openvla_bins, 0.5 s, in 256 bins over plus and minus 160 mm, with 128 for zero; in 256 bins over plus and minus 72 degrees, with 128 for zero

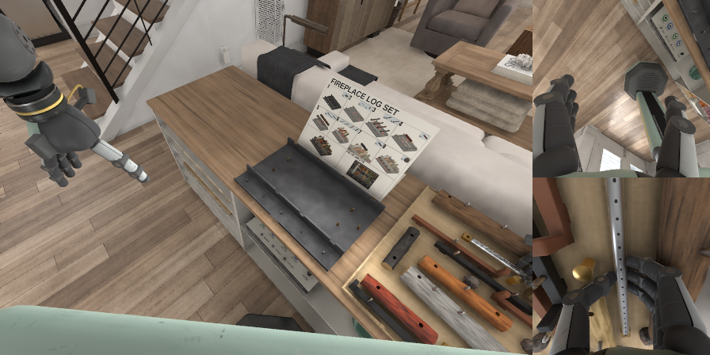R 761 285 667, 5 56 82, 74 -57 35, 12, tips 0 -15 144, 23 15 146, 0 15 146, -23 14 146. L -315 -8 444, 0 61 79, 100 7 -5, 126, tips 0 76 145, 23 -74 147, 0 -74 147, -23 -74 147. Base. Camera 731, 0 -61 -80

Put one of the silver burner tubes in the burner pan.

127 114 110 128 128 128 0 128 128 128 128 128 128 128 128 128 128 128 128 128 128 128 128 128 128 255 128 128 128 128 128 128 128 128 128 128 128 128 128 128 128
